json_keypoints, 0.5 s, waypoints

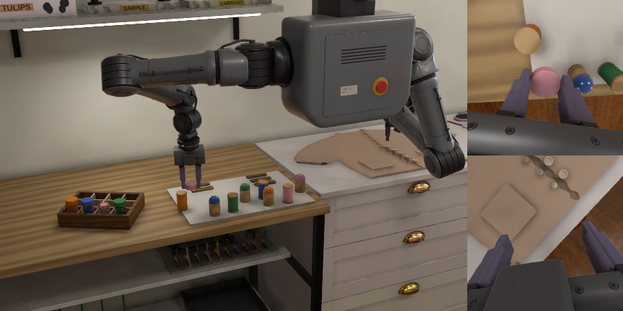R 307 -470 149, 37 -31 -88, -64 -77 0, 94. L 312 345 114, 0 0 -100, -28 -96 1, 38. Camera -1267 833 812, 87 -35 -35, -38 -92 -2
{"right": {"points": [263.0, -433.1, 254.4, 343.4, -426.3, 148.8, 270.2, -513.7, 149.0]}, "left": {"points": [312.5, 345.3, 233.7, 304.0, 317.1, 113.9, 320.0, 372.4, 113.6]}}

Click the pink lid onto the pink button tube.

{"right": {"points": [263.0, -433.5, 254.4, 343.4, -426.9, 148.8, 270.1, -514.2, 149.1]}, "left": {"points": [352.0, 519.7, 241.9, 354.4, 510.3, 121.8, 348.7, 529.5, 121.9]}}
